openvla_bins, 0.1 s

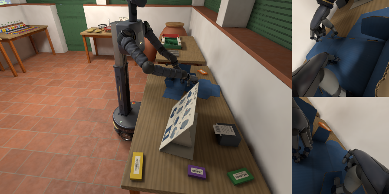R 427 -113 1437, 26 68 68, 80 -55 24, 29, tips 19 16 107, 16 77 107, 7 43 74, -10 40 66, -21 39 59. L 322 -165 1572, 1 83 56, -61 -44 66, 96, tips 16 8 123, 21 -103 125, 5 -105 125, -12 -104 122, -28 -103 103. Base. Camera 780, 0 -82 -57

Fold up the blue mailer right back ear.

131 132 138 128 128 128 78 126 128 128 128 128 128 128 128 128 128 128 128 128 128 128 128 128 128 128 128 128 250 128 128 128 128 128 128 128 128 128 128 128 128 128 128 128 128 128 128
